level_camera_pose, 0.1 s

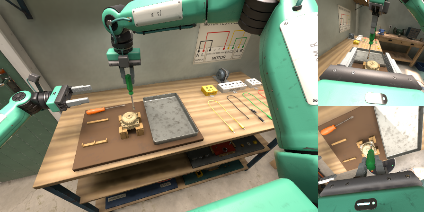R -123 286 463, -1 100 0, 100 1 10, 21. L -291 323 421, 97 -2 26, 26 0 -97, 75. Base. Camera 582, 0 68 73, 100 0 0
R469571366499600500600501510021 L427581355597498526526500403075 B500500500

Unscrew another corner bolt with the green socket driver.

R470572366499600501591501459000
